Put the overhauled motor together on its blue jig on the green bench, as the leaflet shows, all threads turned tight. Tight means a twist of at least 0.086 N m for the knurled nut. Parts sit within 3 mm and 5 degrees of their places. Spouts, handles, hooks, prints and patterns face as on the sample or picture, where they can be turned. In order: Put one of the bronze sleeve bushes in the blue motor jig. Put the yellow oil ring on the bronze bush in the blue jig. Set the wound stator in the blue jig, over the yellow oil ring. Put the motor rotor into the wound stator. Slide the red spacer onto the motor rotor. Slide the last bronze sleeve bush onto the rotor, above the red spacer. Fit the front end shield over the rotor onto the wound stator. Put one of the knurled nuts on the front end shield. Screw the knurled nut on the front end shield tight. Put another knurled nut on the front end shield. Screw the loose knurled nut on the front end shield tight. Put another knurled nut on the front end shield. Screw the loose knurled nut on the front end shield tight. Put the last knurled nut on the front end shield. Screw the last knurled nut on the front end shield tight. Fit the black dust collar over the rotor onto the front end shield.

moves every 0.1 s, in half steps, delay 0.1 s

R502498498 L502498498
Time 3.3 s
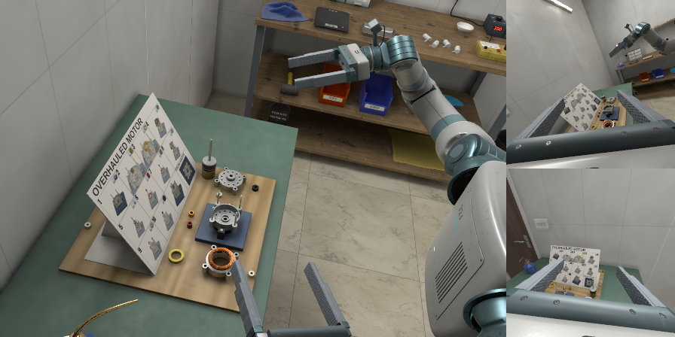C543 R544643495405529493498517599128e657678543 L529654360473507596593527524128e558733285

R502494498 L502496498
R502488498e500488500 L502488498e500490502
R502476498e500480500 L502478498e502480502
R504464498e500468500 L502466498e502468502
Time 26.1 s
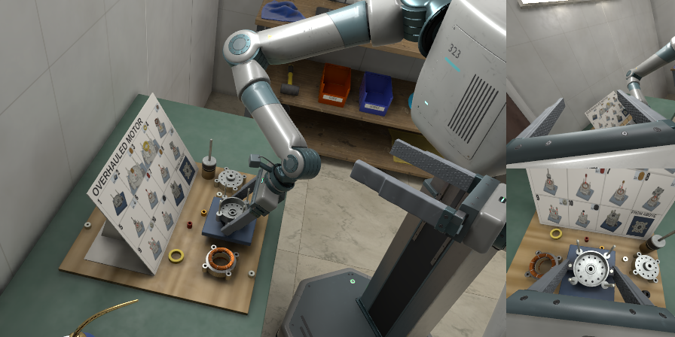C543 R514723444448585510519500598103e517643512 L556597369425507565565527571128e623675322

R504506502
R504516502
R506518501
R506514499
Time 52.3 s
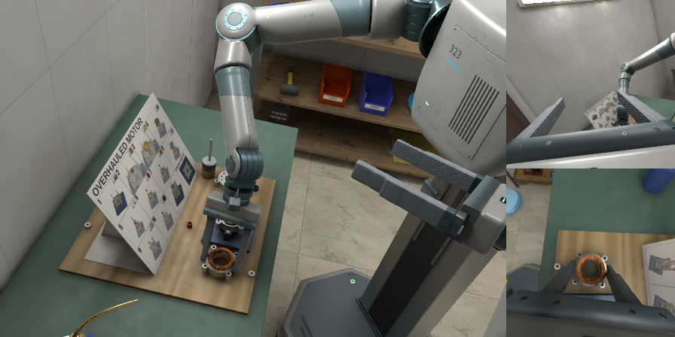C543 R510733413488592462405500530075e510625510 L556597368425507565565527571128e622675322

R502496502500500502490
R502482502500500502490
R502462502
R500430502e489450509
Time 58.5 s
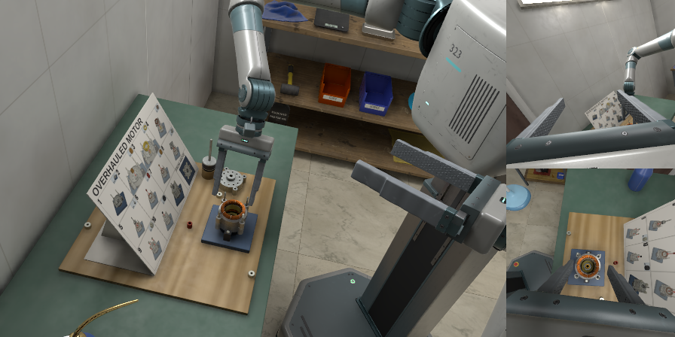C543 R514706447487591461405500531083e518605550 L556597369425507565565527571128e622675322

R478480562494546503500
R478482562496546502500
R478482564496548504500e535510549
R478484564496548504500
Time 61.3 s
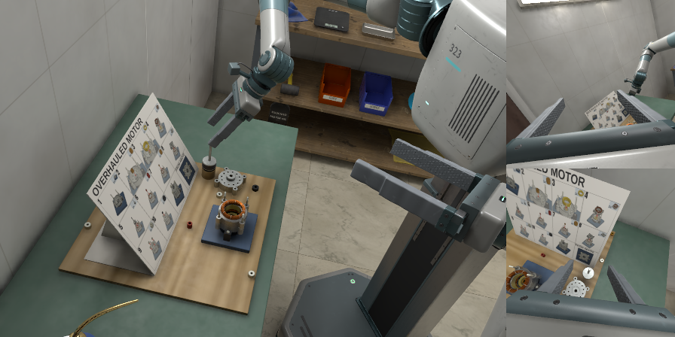C543 R497697494447584495491500600083e539610577 L556597369425507565565527571128e622675322

R502516500500500500460
R502530500500500500461
R502540498
R502544498
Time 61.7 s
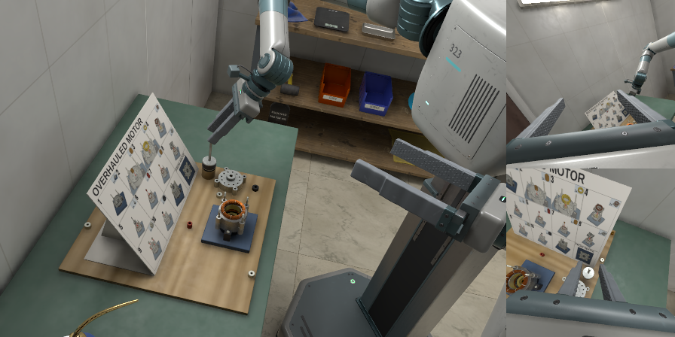C543 R497701494447584495491500600026e538613576 L556597369425507565565527571128e622675322

R502544500e491518487
R504538500e491514489
R504530500
R504518500
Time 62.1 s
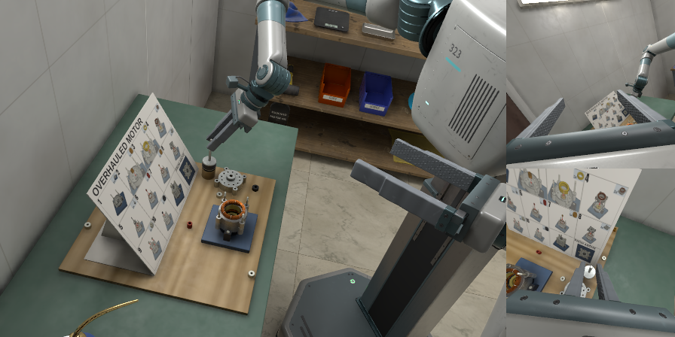C543 R497708494447584495491500600026e537616574 L556597369425507565565527571128e622675322

hold
hold
hold
R502498500500500500474
hold
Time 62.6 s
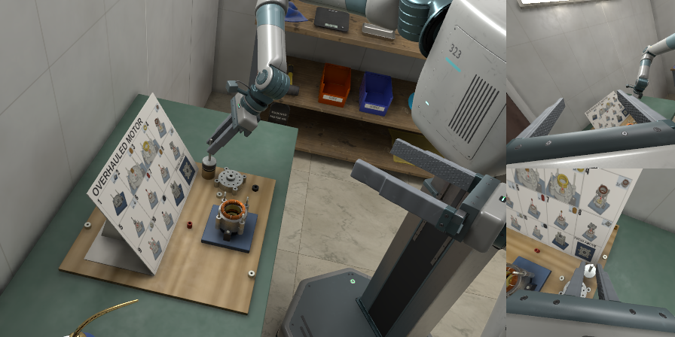C543 R497710494447584495491500600026e537616574 L556597369425507565565527571128e622675322

hold
hold
R502494500
R502480500
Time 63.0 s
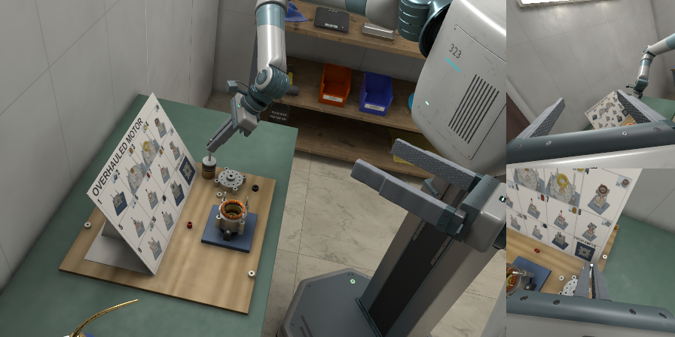C543 R497710494447585495491500600006e537616574 L556597369425507565565527571128e622675322

R502460500
R502428498
R504404496
R509396485500498502500e499456506
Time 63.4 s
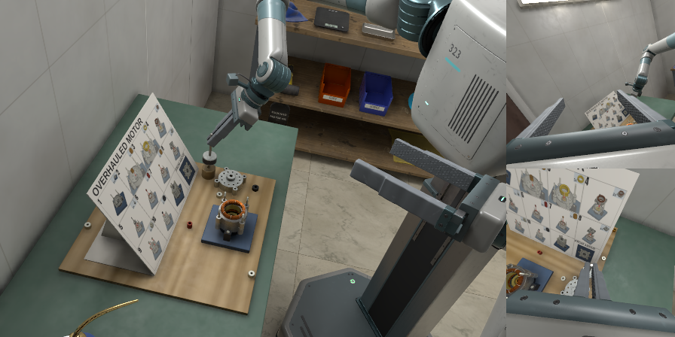C543 R497700494447585495491500600006e538612576 L556597369425507565565527571128e622675322

R515404466500496502500
R526426433500490500500
R535448404500486500500
R540464384500482500500e423504407
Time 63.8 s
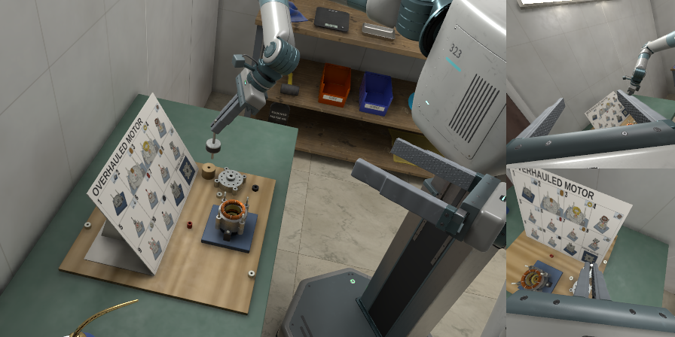C543 R501687485447585493486500599006e533608572 L556597369425507565565527571128e622675322

R541472374500482502500e415506389
R540472372500480502500e419502381
R542474372500480500500e426504372
R545472375500480500500e434502374
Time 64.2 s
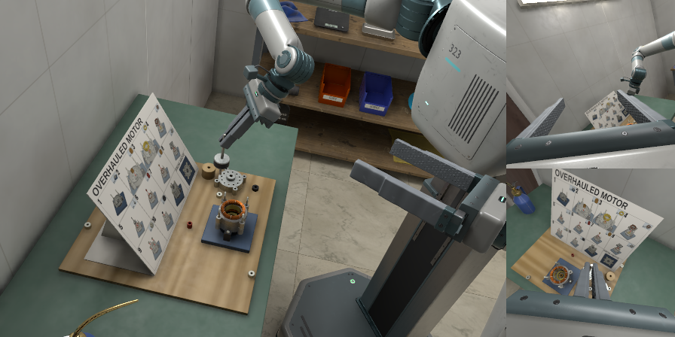C543 R507683464448584487475499597006e519609552 L556597369425507565565527571128e622675322

R545474381498482500500e444502377
R543490404498486500500
R538510428498488500500
R524528460
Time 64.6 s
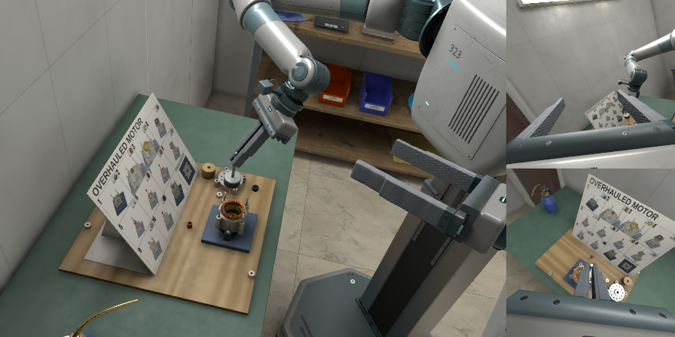C543 R514681446450584482467500594006e512610533 L556597368425507565565527572128e622675322

R512534483
R506526497
hold
hold
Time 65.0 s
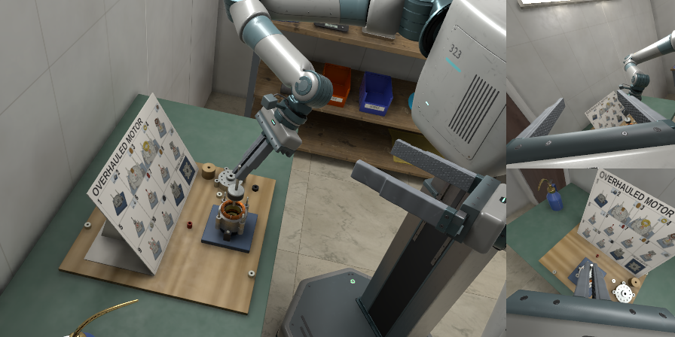C543 R516686443450584481465500594006e511615530 L556597369425507565565527571128e622675322

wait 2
R502500502
R502504504
R502508504
R502510502
